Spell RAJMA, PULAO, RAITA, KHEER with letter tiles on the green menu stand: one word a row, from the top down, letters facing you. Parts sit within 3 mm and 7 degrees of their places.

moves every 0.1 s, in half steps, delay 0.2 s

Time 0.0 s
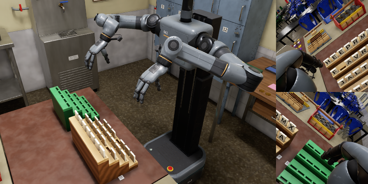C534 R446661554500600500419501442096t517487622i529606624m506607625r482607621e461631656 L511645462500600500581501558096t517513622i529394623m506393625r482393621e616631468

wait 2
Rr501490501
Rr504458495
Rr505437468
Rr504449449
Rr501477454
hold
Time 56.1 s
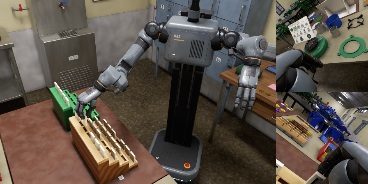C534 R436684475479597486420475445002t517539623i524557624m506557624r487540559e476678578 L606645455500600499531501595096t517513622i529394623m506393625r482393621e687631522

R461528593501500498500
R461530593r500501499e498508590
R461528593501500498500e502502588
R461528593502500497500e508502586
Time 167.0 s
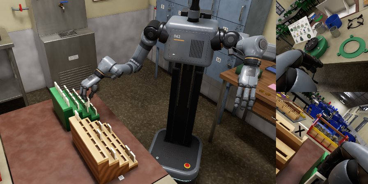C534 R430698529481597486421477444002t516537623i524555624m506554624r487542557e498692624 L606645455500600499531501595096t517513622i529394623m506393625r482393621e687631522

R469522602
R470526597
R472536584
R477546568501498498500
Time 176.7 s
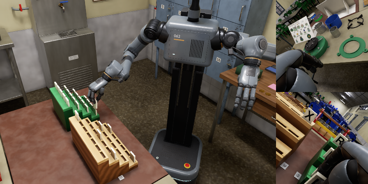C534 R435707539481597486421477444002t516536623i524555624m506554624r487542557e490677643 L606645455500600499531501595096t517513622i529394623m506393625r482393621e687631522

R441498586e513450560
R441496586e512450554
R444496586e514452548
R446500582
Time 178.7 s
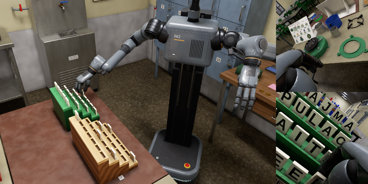C534 R412722574484598488420481444002t516536623i524555624m506554624r486543556e497665660 L606645455500600499531501595096t517513622i529394623m506393625r482393621e687631522

R500518500t505528488i499485494m500487493
R500512500t501510497i500495498m500495498
Rt500499500i500501500m500501500
R500502500t500499500
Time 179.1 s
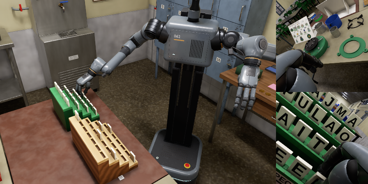C534 R412725574484598488420480444003t516536623i524555625m506554624r486543556e498666659 L606645455500600499531501595096t517513622i529394623m506393625r482393621e687631522

Rt500499500i500502500m500502500
Rt500499500i500502500m500502500
Rt500495500i501506500m500506500r500499502
Rt500494500i501506500m500506500r500499505
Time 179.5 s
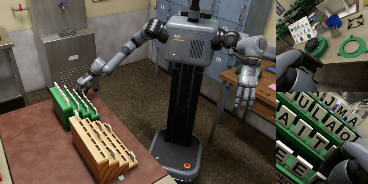C534 R412725574484598488420481444007t516534624i524558625m506557624r486543556e498667659 L606645455500600499531501595096t517513622i529394623m506393625r482393621e687631522

Rt500497500r500499506
Rr500499505
Rt501501500r500499505
R500498500m500501500r500499504
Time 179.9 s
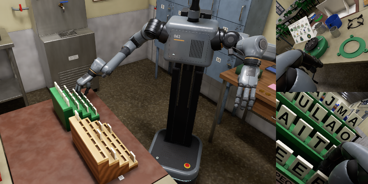C534 R412725574484598488420481444017t516529624i525563625m506562624r487541562e498667659 L606645455500600499531501595096t517513622i529394623m506393625r482393621e687631522

R500494500r500499503
R500478500m500502501
R500460500m500501500r500500501
R506448499
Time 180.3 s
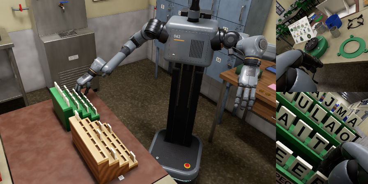C534 R412722574484598488420480444018t517530624i525564625m506564625r487540566e498666659 L606645455500600499531501595096t517513622i529394623m506393625r482393621e687631522

R516438495t500498500i500503500m500502500
R534426485498502503500t500492500i501508500m500508500e509476519
R552416477498502506500t500487500i501513500m500513500e517482518
R562414474498502506500t500483500i502516500m500516500
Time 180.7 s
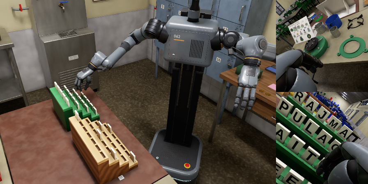C534 R416709572483598488420479444023t517527624i525567625m506567625r487540567e498660663 L606645455500600499531501595096t517513622i529394623m506393625r482393621e687631522

R559418474t500482500i502517500m500517500
R540444480499500502500t500482500i502517500m500517500
R521470488499500502500t500482500i501515500m500518500
R507490498t500482498i502516499m500518500
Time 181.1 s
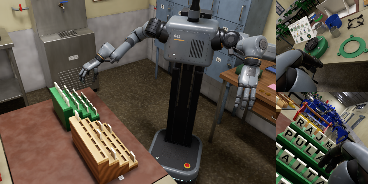C534 R428692567479597486420475446071t517503624i528590625m506590625r487540567e501658665 L606645455500600499531501595096t517513622i529394623m506393625r482393621e687631522

Rt500487498i501513499m500514500
hold
Ri500503499
hold
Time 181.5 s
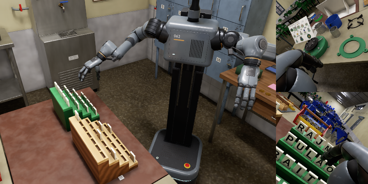C534 R428691567479597486420475446096t517488622i529605624m506606625r487540567e501658665 L606645455500600499531501595096t517513622i529394623m506393625r482393621e687631522

hold
hold
hold
hold
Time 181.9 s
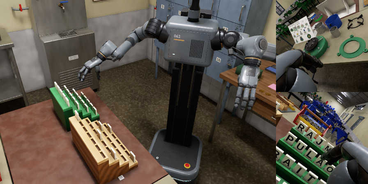C534 R428691567479597486420475446096t517487622i529604624m506607625r487540567e501658665 L606645455500600499531501595096t517513622i529394623m506393625r482393621e687631522

hold
hold
hold
hold
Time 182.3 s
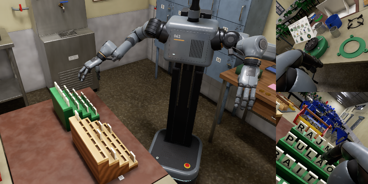C534 R428691567479597486420475446096t517487622i529604624m506607625r487540567e501658665 L606645455500600499531501595096t517513622i529394623m506393625r482393621e687631522

done
